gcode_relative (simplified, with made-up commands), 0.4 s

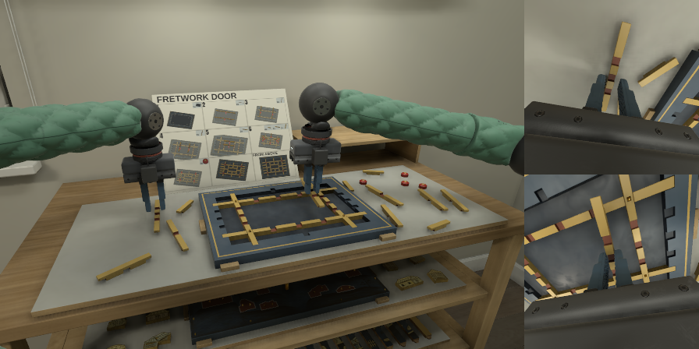R 721 -69 76, 0 2 -100, -11 -99 -2, 11. L 795 305 50, 0 0 -100, 0 -100 0, 21. Base. Camera 65 253 416, 88 -26 -39, -29 -96 -1

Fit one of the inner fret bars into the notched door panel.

T1 G91 G1 X-8.4 Y6.7 Z-19.3 A-0.8 B0.0 C4.8 S0.0
